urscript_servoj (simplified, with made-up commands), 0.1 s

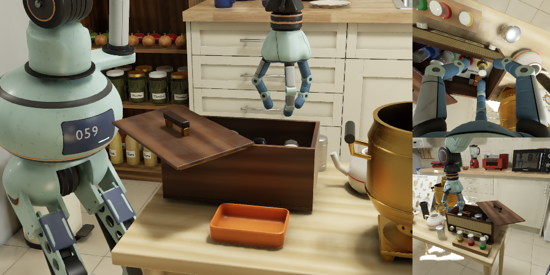R joints -19 30 93 -4 48 4, 487 173 885, 0 0 -100, 95 31 0, 50, tips 0 -33 147, 28 17 147, -28 17 146. Torso joints 233. Base. Camera 1137 -675 1209, -67 65 -35, 70 71 -3
servoj([-0.3308, 0.5311, 1.6199, -0.0740, 0.8313, 0.0639])
rq_move(165)
set_thumb([0.000, -0.033, 0.147])
set_index([0.028, 0.017, 0.147])
set_middle([-0.028, 0.017, 0.146])
set_torso([0.233])
set_base([0.000, 0.000, 0.0000])

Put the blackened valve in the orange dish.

servoj([-0.2704, 0.5200, 1.6867, -0.0742, 0.7780, 0.1732])
set_index([0.029, 0.017, 0.147])
